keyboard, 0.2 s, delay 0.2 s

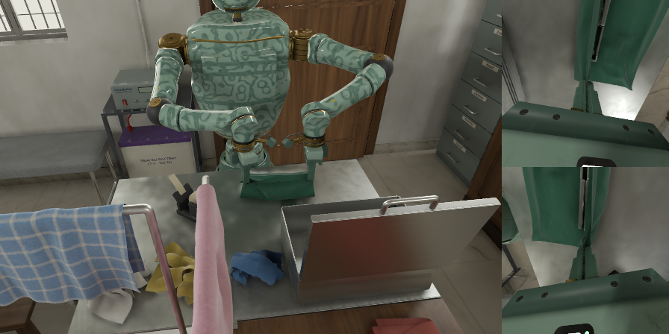R -38 695 886, 0 100 -1, 32 -1 -95, 2. L 175 695 894, 0 100 -7, 3 7 100, 2. Base. Camera 769, -2 59 81, 100 3 0

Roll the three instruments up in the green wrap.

R> a1 f10 w6 e3 z2 L> f11 w5 i1
